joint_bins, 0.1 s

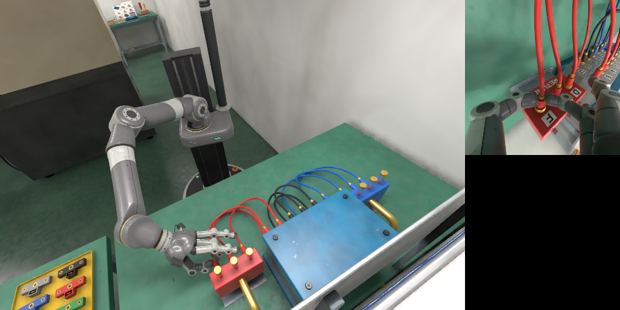R joints 43 63 52 71 -13 64 -133, 777 16 90, 22 71 -66, -24 70 67, 10, tips 0 -20 157, 30 94 177, 0 14 160, -30 95 177. Torso joints 681. Base. Camera 1047 119 811, -72 3 -70, 16 98 -12

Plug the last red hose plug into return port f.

128 130 129 127 128 126 127 0 128 128 128 128 128 128 128 128 128 128 128 128 128 128 128 128
